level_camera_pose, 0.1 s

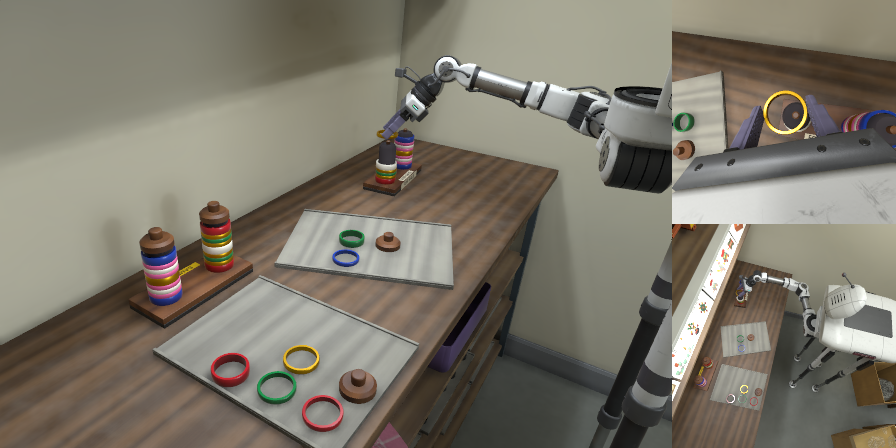R 155 410 1327, -63 77 9, 15 1 99, 59. Base. Camera 588, 1 47 88, 100 -3 0
R539603582437577509515501599059 B500500500

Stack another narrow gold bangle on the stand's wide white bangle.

R540603585437577509515500599054
